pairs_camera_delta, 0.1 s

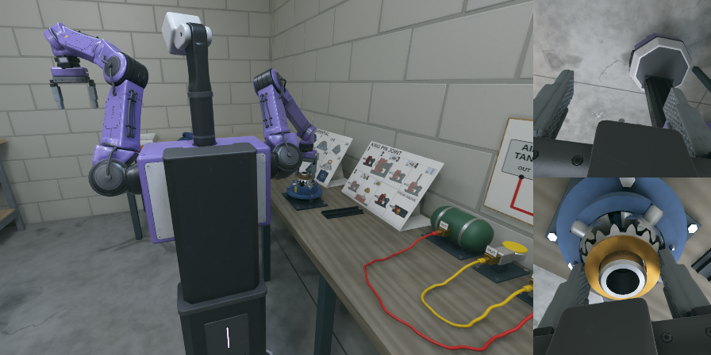R 184 -13 1277, 1 94 35, 88 15 -45, 72. L -661 -255 934, 1 94 34, 95 -11 28, 94. Base. Camera 556, -1 -94 -34

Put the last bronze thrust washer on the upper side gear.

R: position x=+0 y=+1 z=+1 rotation rx=-0.4 ry=+0.0 rz=+0.0 grip=-10 | L: position x=+0 y=+0 z=+1 rotation rx=-0.1 ry=+0.0 rz=+0.0 | base forward=+0 left=+0 turn_left=+0.0
